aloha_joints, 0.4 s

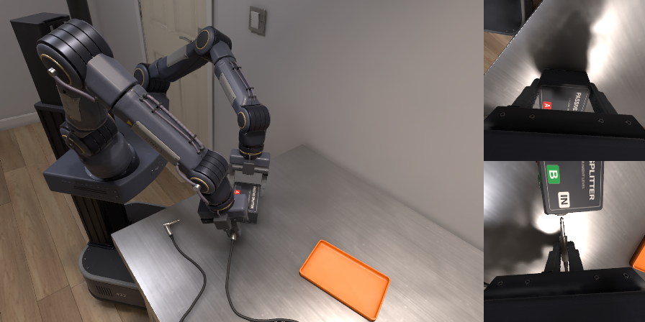R joints 20 28 1 100 -9 36 70, 500 -330 30, 25 16 -96, 96 6 26, 11. L joints -30 67 16 61 -28 63 -34, 508 -171 36, 1 -15 -99, 100 7 0, 80. Torso joints 438. Camera 574 -809 616, -11 80 -60, 98 18 6
[-0.517, 1.173, 0.288, 1.060, -0.487, 1.091, -0.596, 0.72, 0.346, 0.486, 0.014, 1.740, -0.165, 0.623, 1.228, 0.10, 0.438]

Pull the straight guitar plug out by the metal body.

[-0.519, 1.174, 0.282, 1.059, -0.491, 1.098, -0.592, 0.64, 0.397, 0.480, 0.024, 1.690, -0.143, 0.673, 1.163, 0.00, 0.438]
